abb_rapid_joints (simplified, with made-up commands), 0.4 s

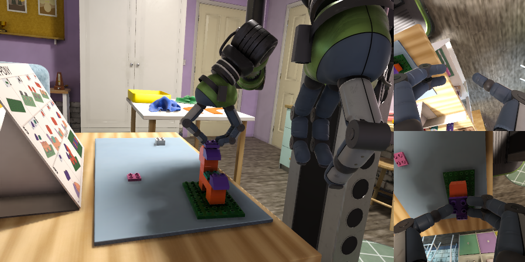R joints -60 4 103 -38 -87 -118, 377 119 123, 2 1 -100, -99 12 -2, 22, tips 0 -19 126, 12 20 129, -12 20 129. L joints 33 -3 123 -19 -84 -153, 415 470 192, 1 1 -100, 43 90 1, 43, tips 0 31 129, 12 -30 131, -12 -30 130. Torso joints 652. Base. Camera 617 661 278, -35 -91 -21, -94 34 7
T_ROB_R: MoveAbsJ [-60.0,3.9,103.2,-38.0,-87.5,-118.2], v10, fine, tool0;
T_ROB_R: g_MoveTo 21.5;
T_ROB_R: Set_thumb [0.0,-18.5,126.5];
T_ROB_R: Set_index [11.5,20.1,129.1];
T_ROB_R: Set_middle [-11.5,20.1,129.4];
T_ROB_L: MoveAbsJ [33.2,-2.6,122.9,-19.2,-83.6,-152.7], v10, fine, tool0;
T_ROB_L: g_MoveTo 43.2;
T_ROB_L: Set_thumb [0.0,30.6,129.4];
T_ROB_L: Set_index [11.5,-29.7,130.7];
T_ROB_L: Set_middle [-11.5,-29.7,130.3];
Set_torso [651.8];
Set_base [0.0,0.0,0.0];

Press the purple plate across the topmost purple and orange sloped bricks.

T_ROB_R: MoveAbsJ [-59.9,3.9,104.5,-37.6,-89.0,-119.4], v20, fine, tool0;
T_ROB_R: g_MoveTo 6.5;
T_ROB_R: Set_thumb [0.0,-15.4,127.3];
T_ROB_R: Set_index [11.5,15.8,129.0];
T_ROB_R: Set_middle [-11.5,15.8,129.2];
T_ROB_L: MoveAbsJ [33.2,-2.6,123.3,-19.2,-83.9,-152.9], v10, fine, tool0;
T_ROB_L: Set_thumb [0.0,30.7,129.3];
T_ROB_L: Set_index [11.5,-29.8,130.6];
T_ROB_L: Set_middle [-11.5,-29.8,130.2];
Set_torso [650.9];
Set_base [-0.1,0.0,0.0];
